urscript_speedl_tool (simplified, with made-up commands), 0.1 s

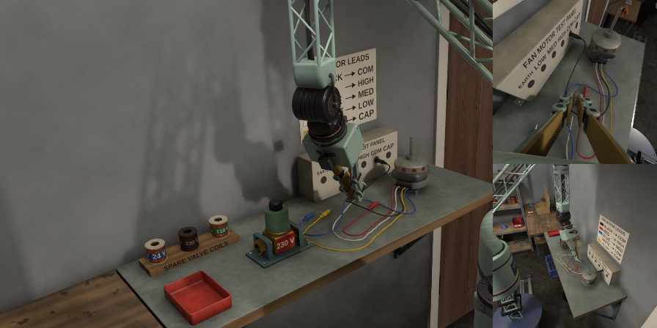R 228 639 1327, 30 87 39, 79 0 -61, 11. Base. Camera 697, -4 37 93, 100 10 0

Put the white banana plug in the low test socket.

speedl(in_tool([0.076, -0.011, -0.081, 0.39, 0.06, -0.79]), a=5)
rq_move(255)
set_base([0.000, 0.000, 0.00])
